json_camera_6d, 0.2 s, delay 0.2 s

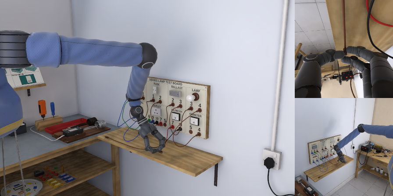R 69 306 1759, 49 87 -5, 70 -36 61, 0, tips 0 -10 158, 15 16 161, -15 2 159. Base. Camera 1577, -1 -97 -24
{"arm": {"position": [0.069, 0.306, 1.759], "rotation": [-0.514, 0.341, 0.787, 0.702, -0.359, 0.615], "gripper": 0.000, "thumb": [0.000, -0.010, 0.158], "index": [0.015, 0.016, 0.161], "middle": [-0.015, 0.002, 0.159]}, "base": [0.000, 0.000, 0.000]}

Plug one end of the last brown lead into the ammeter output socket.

{"arm": {"position": [0.081, 0.285, 1.755], "rotation": [-0.583, 0.388, 0.714, 0.619, -0.357, 0.700], "gripper": 0.000, "thumb": [0.000, -0.002, 0.153], "index": [0.015, 0.007, 0.156], "middle": [-0.015, -0.002, 0.157]}, "base": [0.000, 0.000, 0.000]}
